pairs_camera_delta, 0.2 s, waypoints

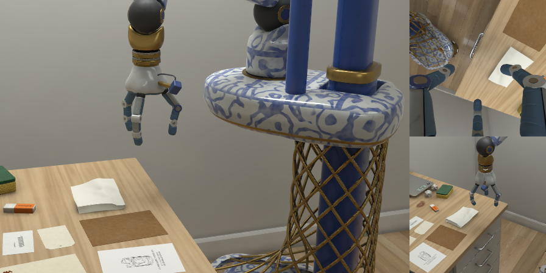R -126 -13 1487, -2 95 32, -96 7 -27, 94, tips 0 -55 147, 48 28 147, -47 27 147. Camera 1362, 2 -95 -32

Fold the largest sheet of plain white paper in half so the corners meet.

position x=+11 y=-18 z=-2 rotation rx=+0.0 ry=-0.2 rz=+0.5 grip=+1 thumb thumb_x=+0 thumb_y=+0 thumb_z=+0 index index_x=+1 index_y=+1 index_z=+0 middle middle_x=-1 middle_y=+0 middle_z=+0
